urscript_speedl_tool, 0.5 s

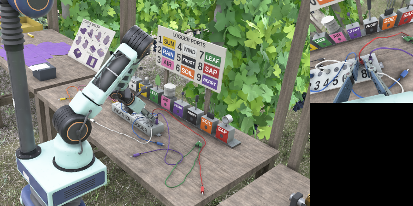R 16 847 1513, 54 71 46, 65 0 -76, 22. Base. Camera 922, 2 45 89, 100 -5 0

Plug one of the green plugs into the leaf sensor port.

speedl(in_tool([-0.009, 0.003, -0.039, 0.00, 0.00, 0.03]), a=5)
rq_move(219)
set_base([0.000, 0.000, 0.000])
